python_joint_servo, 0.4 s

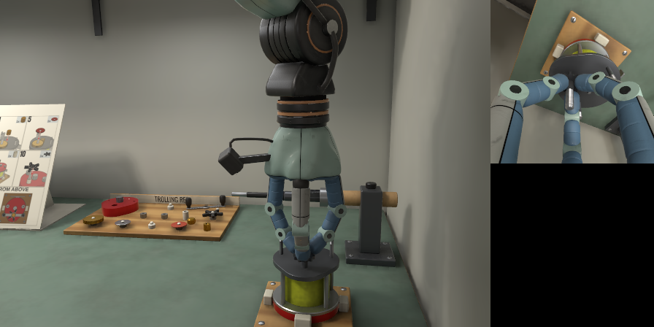R joints 26 26 106 7 39 -47, 418 -209 108, 1 0 -100, 96 28 1, 10, tips 0 -13 146, 11 6 145, -12 6 145. Torso joints 248. Base. Camera -31 -373 309, 86 47 -20, 47 -88 -3
arm.servo_j([0.447, 0.449, 1.850, 0.114, 0.687, -0.817])
arm.gripper.move(0.010)
arm.move_thumb(0.000, -0.013, 0.146)
arm.move_index(0.011, 0.006, 0.145)
arm.move_middle(-0.012, 0.006, 0.145)
torso.move(0.248)
base.move(0.000, 0.000, 0.000)

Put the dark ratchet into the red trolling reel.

arm.servo_j([0.446, 0.468, 1.854, 0.117, 0.664, -0.819])
arm.gripper.move(0.000)
arm.move_thumb(0.000, -0.011, 0.145)
arm.move_index(0.007, 0.004, 0.143)
arm.move_middle(-0.008, 0.005, 0.143)
